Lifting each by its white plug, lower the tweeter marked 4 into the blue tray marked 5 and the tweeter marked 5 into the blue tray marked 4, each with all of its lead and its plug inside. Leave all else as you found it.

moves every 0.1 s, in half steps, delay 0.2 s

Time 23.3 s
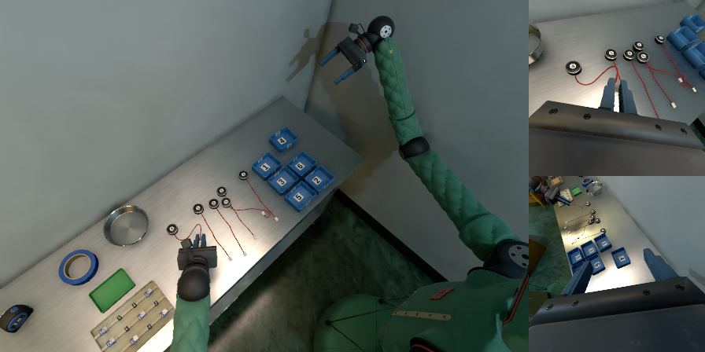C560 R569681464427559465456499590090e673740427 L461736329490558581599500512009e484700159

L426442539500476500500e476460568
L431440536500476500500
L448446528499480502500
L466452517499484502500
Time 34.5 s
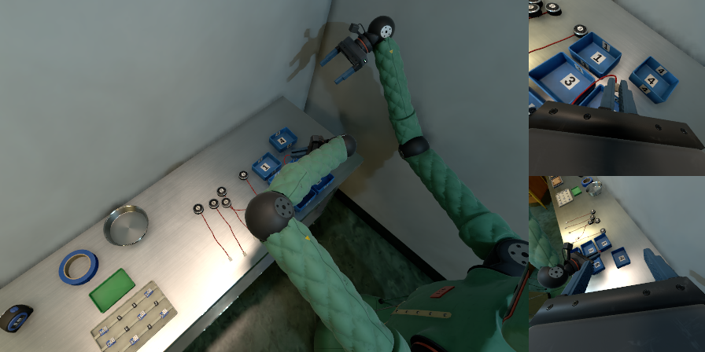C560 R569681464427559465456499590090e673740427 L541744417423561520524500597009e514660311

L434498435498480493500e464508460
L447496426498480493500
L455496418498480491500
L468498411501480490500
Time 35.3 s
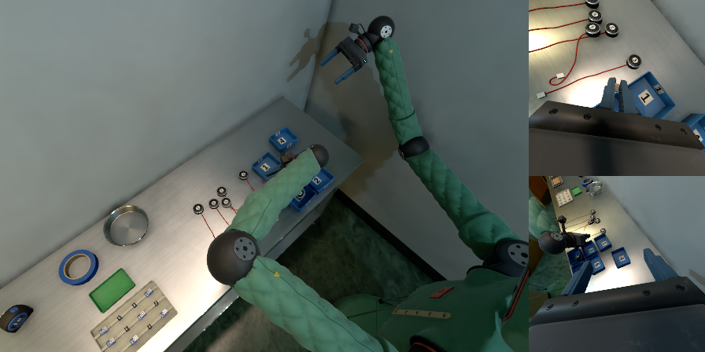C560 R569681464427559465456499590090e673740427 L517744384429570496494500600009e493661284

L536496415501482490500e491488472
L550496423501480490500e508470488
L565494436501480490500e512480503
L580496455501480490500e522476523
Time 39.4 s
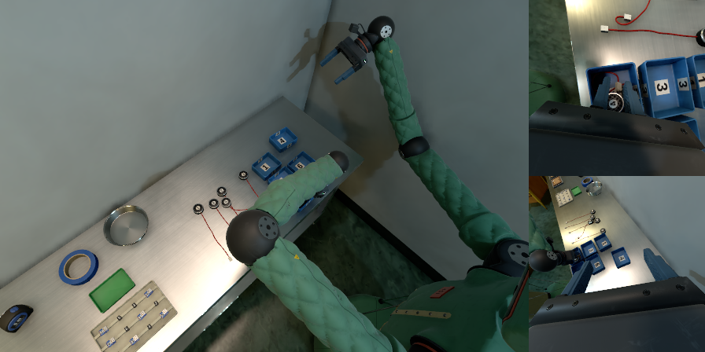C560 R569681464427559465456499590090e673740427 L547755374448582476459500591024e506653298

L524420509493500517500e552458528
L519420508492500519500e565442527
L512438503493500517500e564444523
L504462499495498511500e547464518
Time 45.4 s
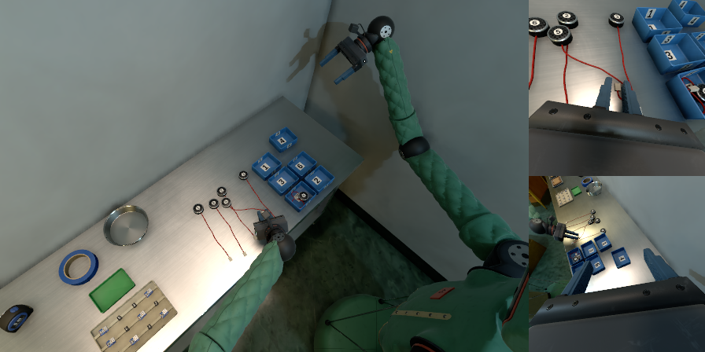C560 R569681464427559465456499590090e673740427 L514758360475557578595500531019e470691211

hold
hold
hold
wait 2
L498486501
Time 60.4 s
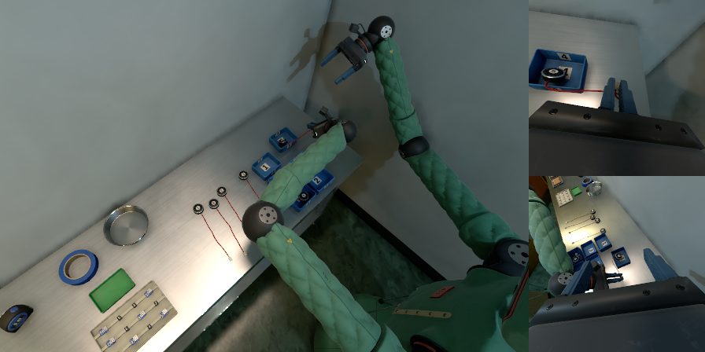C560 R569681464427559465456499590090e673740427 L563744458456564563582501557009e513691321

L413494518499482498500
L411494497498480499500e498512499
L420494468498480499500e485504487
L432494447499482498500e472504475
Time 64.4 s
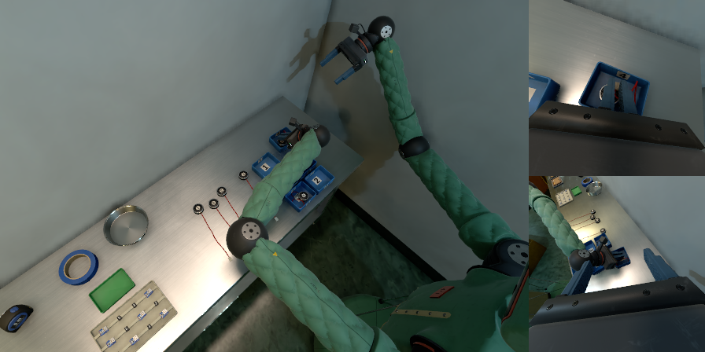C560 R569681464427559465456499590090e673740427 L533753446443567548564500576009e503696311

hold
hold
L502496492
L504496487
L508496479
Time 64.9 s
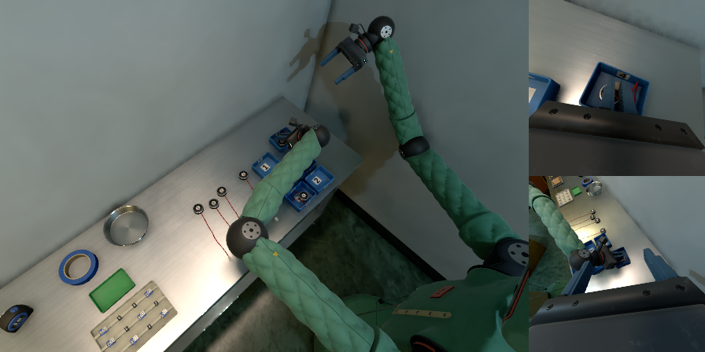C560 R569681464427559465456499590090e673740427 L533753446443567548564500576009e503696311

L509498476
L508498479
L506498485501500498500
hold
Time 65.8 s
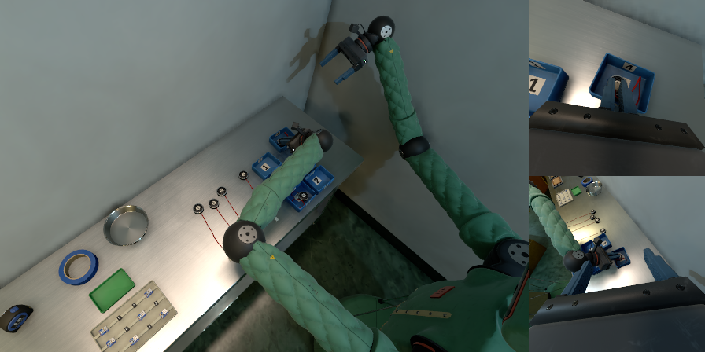C560 R569681464427559465456499590090e673740427 L535753441443567548565500576009e500695308

L483472501501496502500
L467472499501494502500
L454480495e495498494
L451488496501494502500
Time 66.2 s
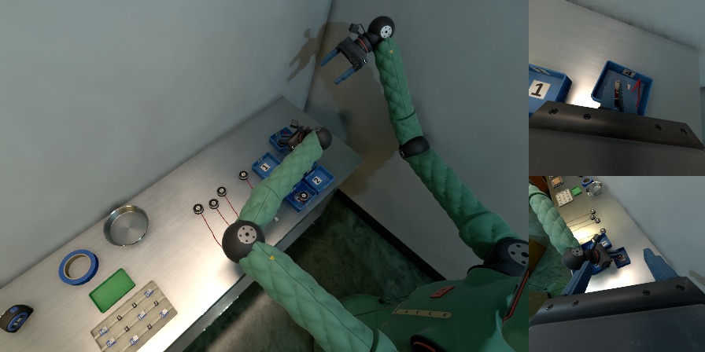C560 R569681464427559465456499590090e673740427 L532749442442566547563500578009e500693307

L466494502501492502500
L500502513
L529506521502494501500
R501496498 L529516515501494502500
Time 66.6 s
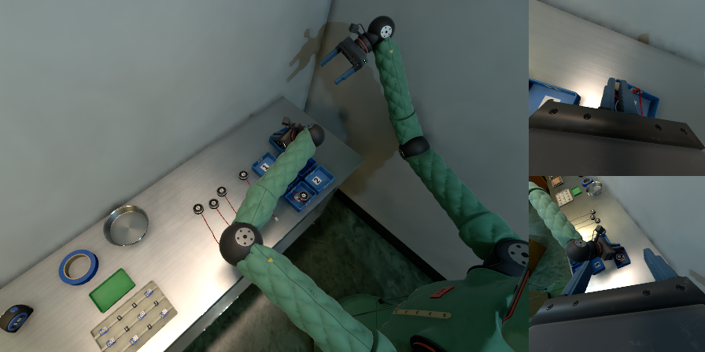C560 R569681464427559465456499590090e673740427 L523747442439565545559500581009e500693307

L513524504
L502522499502498501500
L499512496
R499496496 L501504496
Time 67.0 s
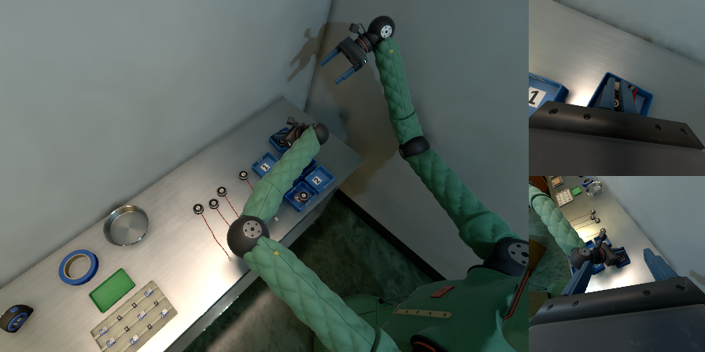C560 R569681464427559464456500590090e673740427 L528751446437564543557501582009e503695311

hold
hold
hold
L499496498500500500510
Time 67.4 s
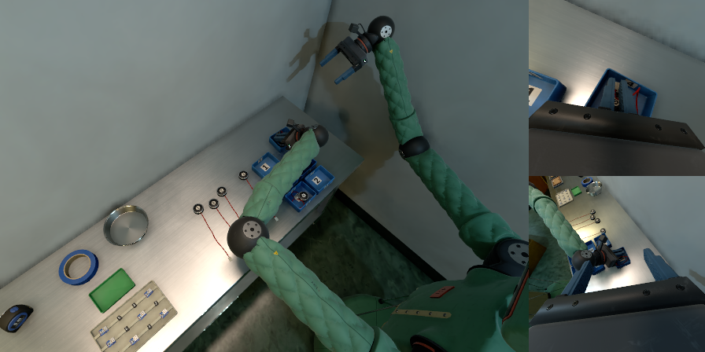C560 R569681464427559465456499590090e673740427 L529753445437564543556500583009e503696312

hold
R501496496
hold
L503496497
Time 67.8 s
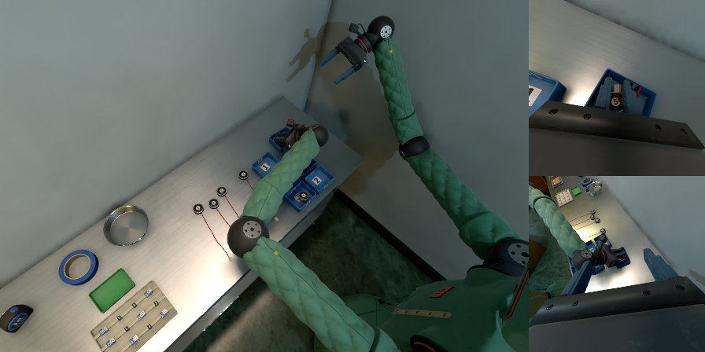C560 R569681464427559465456499590090e673740427 L528753445437564543556500583019e503696312

L509488492
L517476486
L525452478e507478504
L535430473499500502540
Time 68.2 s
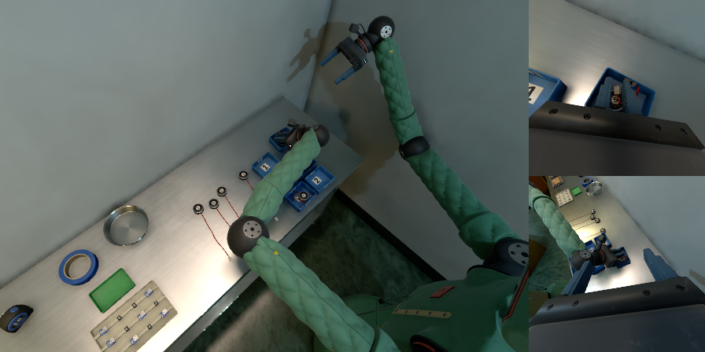C560 R569681464427559465456499590090e673740427 L530752445437564543556500583019e503696312

L540412472503500505540
L541408468505500506540
L544422463505498506540
L550438458504498507527
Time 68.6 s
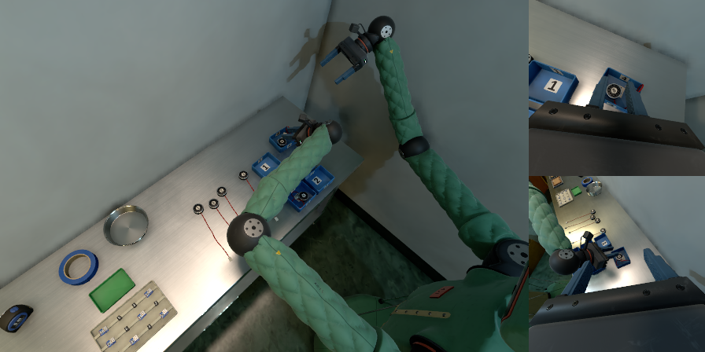C560 R569681464427559465456499590090e673740427 L537736439435562544557500582042e504687310

L541460466503500505500
L527474479501500502500
L512488489
hold
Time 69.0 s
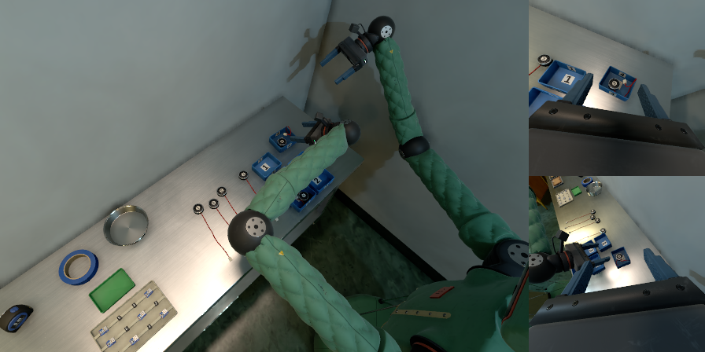C560 R569681464427559464456499590090e673740427 L547725432433558546556500583080e504680309

hold
L498500501501502496496
L495506509503502490484
L492514521505504483500e493530502
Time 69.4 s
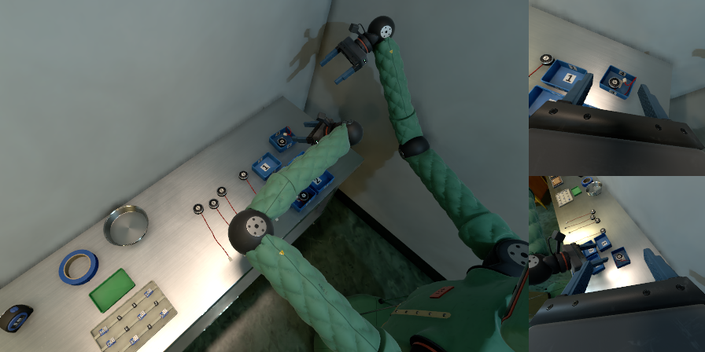C560 R569681464427559465456499590090e673740427 L548725432433558546556500583080e505679309

L489522530507508475485
L488526534507510469500
L487532536508510465485
L486530540509510463500
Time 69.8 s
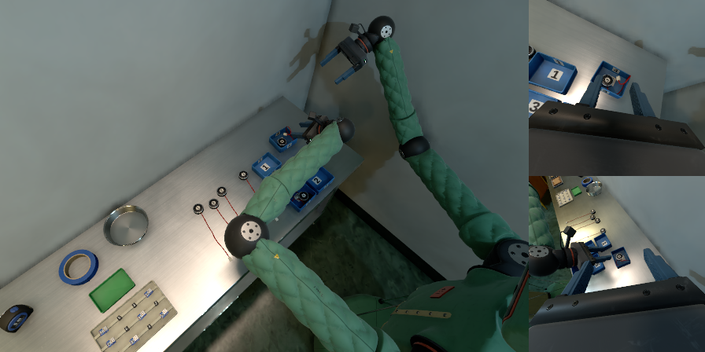C560 R569681464427559465456499590090e673740427 L545730438447567551559486579049e501686307

L488530540508510465486
L490532541510510465500
L489532538510510465500
L487536538508510471500
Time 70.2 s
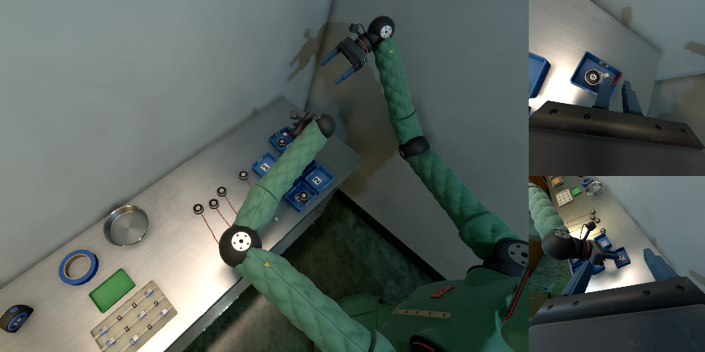C560 R569681464427559465456499590090e673740427 L543736447467575558559468575020e498696306

L489538536506508479500
L493534531503504488500
L496522522
L500508508
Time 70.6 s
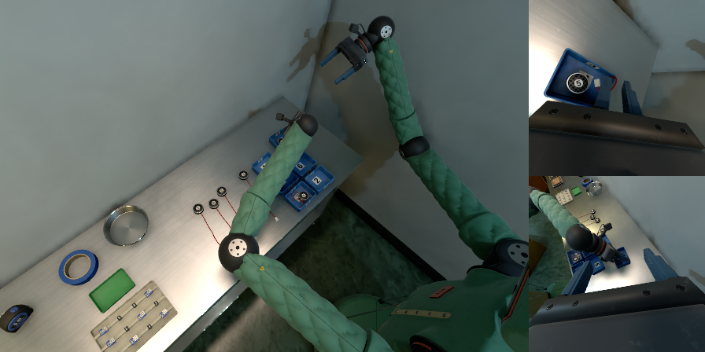C560 R569681464427559465456499590090e673740427 L540746456485577563555454569020e498710306

hold
L499496496
Le507506506
Re490502497
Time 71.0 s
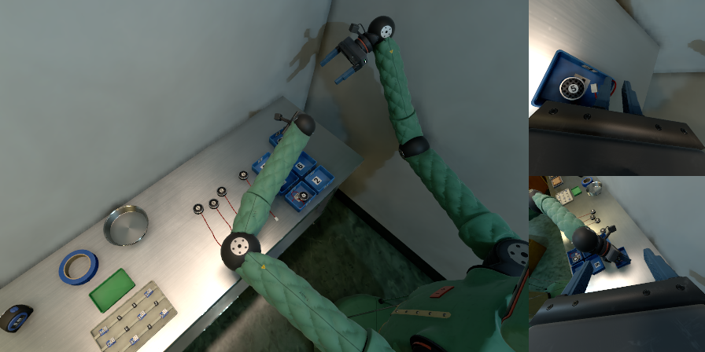C560 R569681464427559465456499590090e673740427 L540748457485576563555453569020e498711306

Le508508509
hold
hold
L501498496501500498480
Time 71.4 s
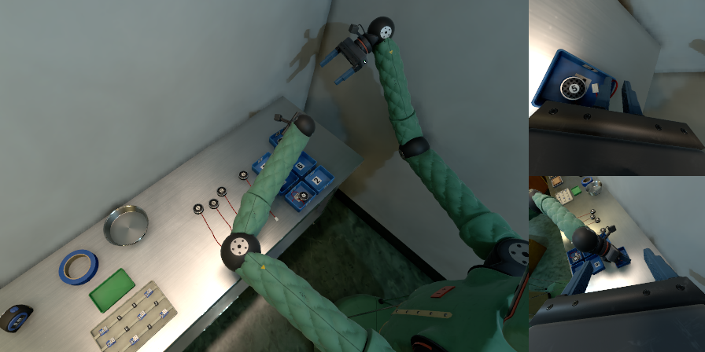C560 R569680464427559465456499590090e674739427 L540747458485576563555453569020e498710306

hold
L501496498498504499500
L499496496498506501500
L498496493496510505500
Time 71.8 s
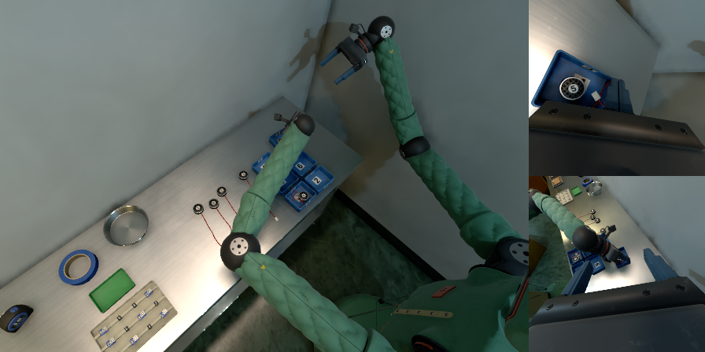C560 R569681464427559465456499590090e674740427 L540748458487577563556453569000e498711306

L497496491493516508500
L495496488491524510500
L496496486490528512500
L494498486489530516500
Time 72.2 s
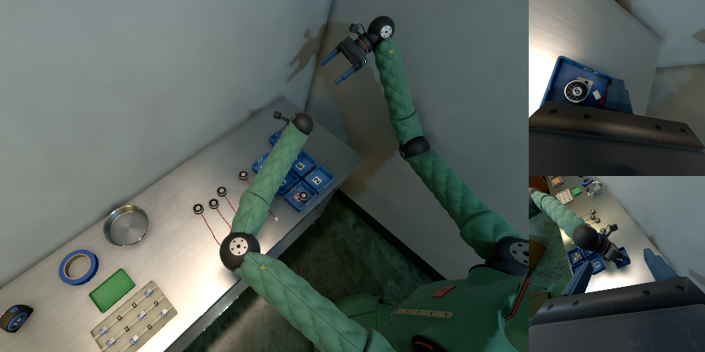C560 R569681464427559465456499590090e674740427 L540747457489578561564459565000e498709306

L495498488491530516500
L497498491491530516500
L497500491493530517500
L498498491495530517500
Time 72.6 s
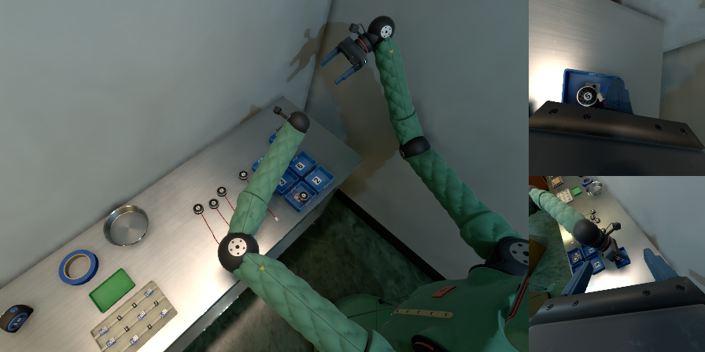C560 R569681464427559465456499590090e674740427 L539748454493582557581471551000e497707305

L498498491495530517500
L500498492495530517500
L502500494497530518500
L501502496499530518500
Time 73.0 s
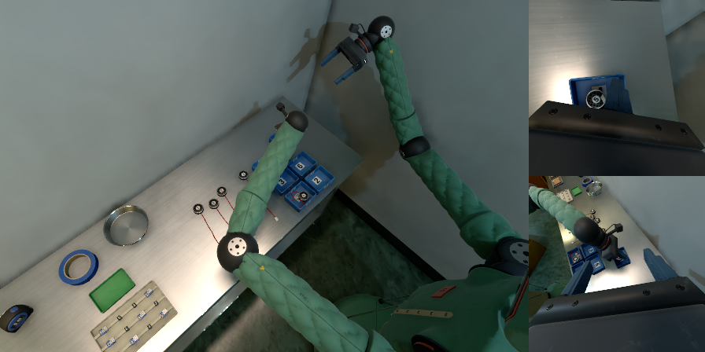C560 R569681464427559465456499590090e674740427 L538748453495584554595487529000e496704304

L501504496499530518500
L502504494499530518500e507500510
L502502494501528519500
L502502494503530518500
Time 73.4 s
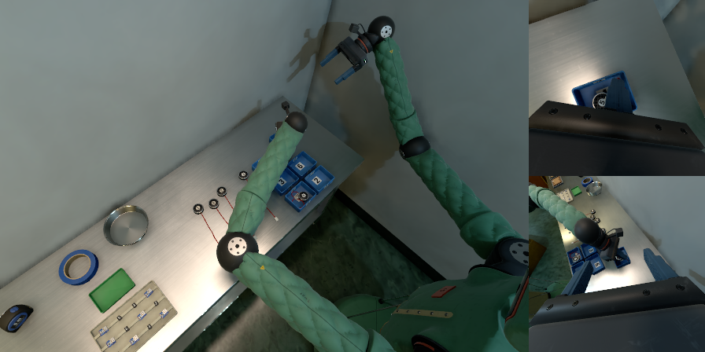C560 R569681464427559465456499590090e674740427 L538750453496584554600499509000e496703304

L504506495503530518500
L501508496505530518500
L501508496506530516500
L502510494506530516500
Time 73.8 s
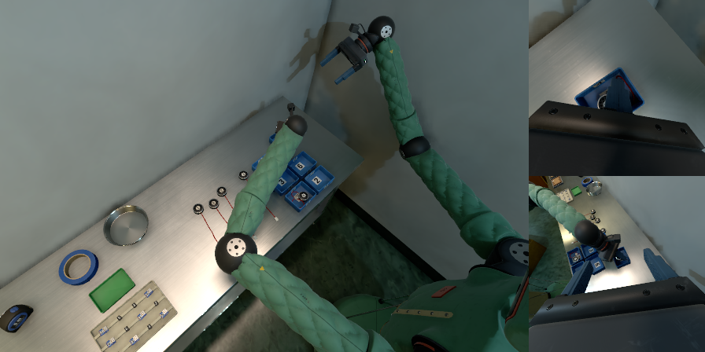C560 R569681464427559465456499590090e674740427 L539751452497582557598514486000e495702303

L504510495506530514500
L506512493497524503500
L509514490487514494500
L511510491483506489500
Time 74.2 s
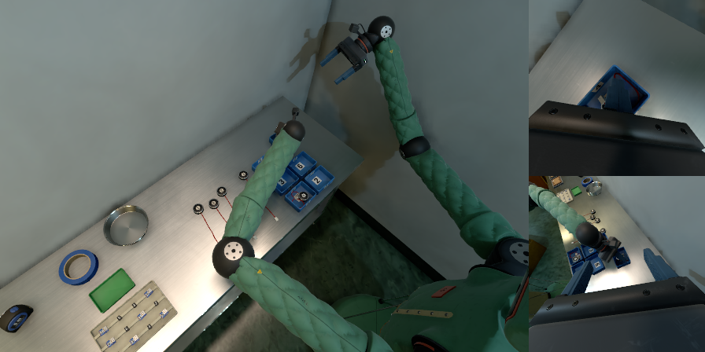C560 R569681464427559465456499590090e674740427 L539754452501580560591525466000e494704300

L509506492483502487500
L506500495488500490500
L501498496493500494500
L501496496497500497500
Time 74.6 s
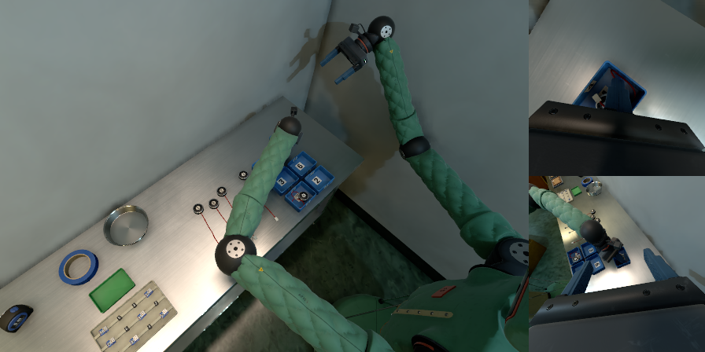C560 R569681464427559465456499590090e674740427 L541757450510586550590513459000e495705302

hold
hold
hold
L501498498500500500515
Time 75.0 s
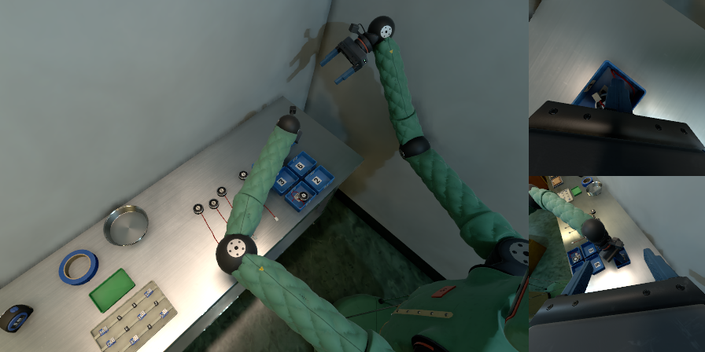C560 R569681464427559465456499590090e674740427 L541757450512587548591510459000e496706303

hold
hold
hold
L498488493
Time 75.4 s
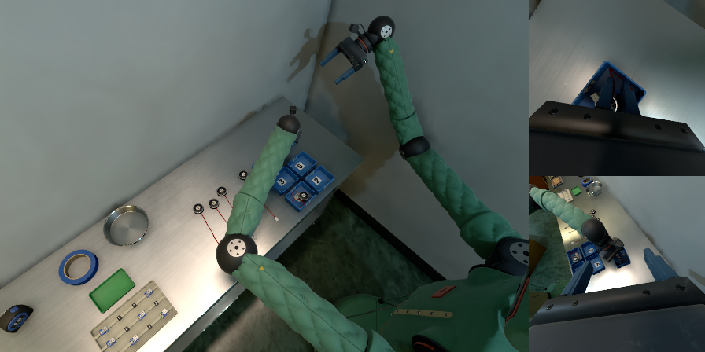C560 R569681464427559465456499590090e674740427 L542757450512587548591510459015e496706303

L498478487
L495456480502500499500
Re492502498 L493432473503500497500e489480486
L493412469509500490540e480482469
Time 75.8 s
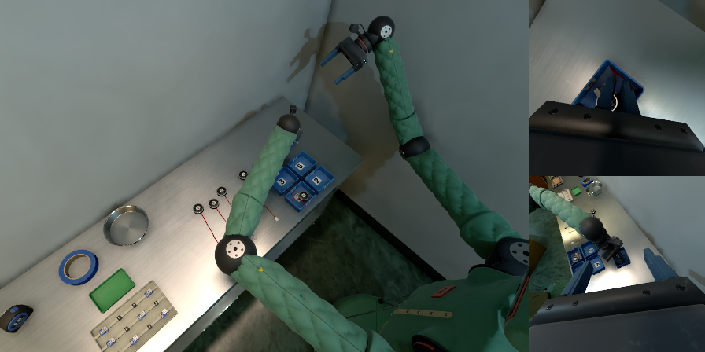C560 R569681464427559464456499590090e674740427 L541752448512587548591510459015e494704301

L494400465520502481540
L492410456526502476540
L491424445526502476540
R499496498 L493444446520502481535
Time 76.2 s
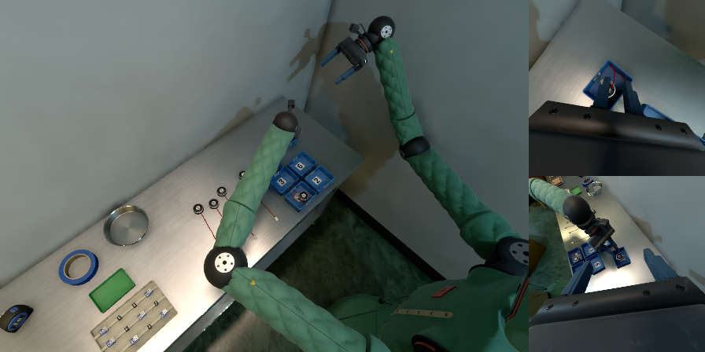C560 R569681464427559465456499590090e673740427 L540735442520580557591506459034e489700293

L495464459514502487500
L499480477509500492500
R501498498
hold
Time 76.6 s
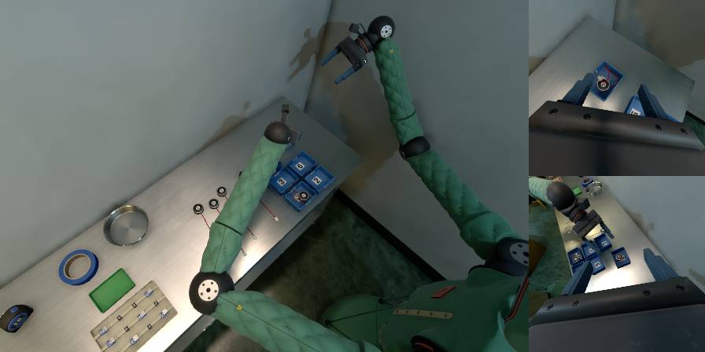C560 R569681464427559465456499590090e674740427 L538725432530568567591500459080e480705277

hold
hold
L501496496
hold
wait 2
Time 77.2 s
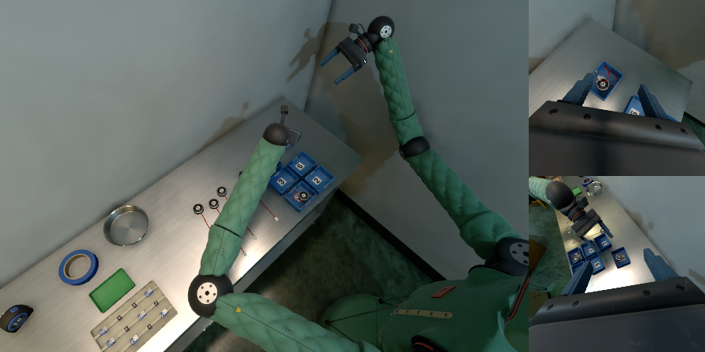C560 R569681464427559465456499590090e674740427 L538725432530568567591500459080e480705277

hold
R499496496
hold
hold
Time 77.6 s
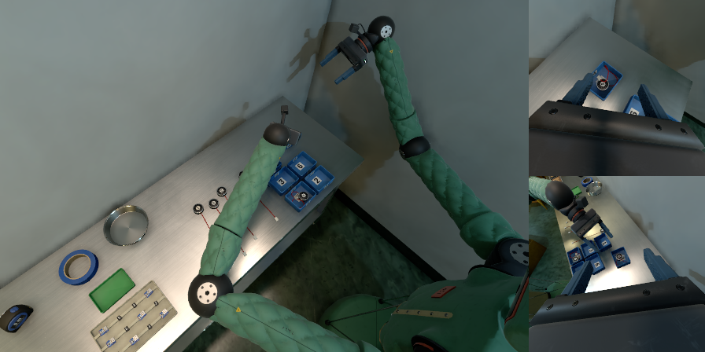C560 R569681464427559465456499590090e674740427 L538725432530568567591500459080e480705277

hold
hold
hold
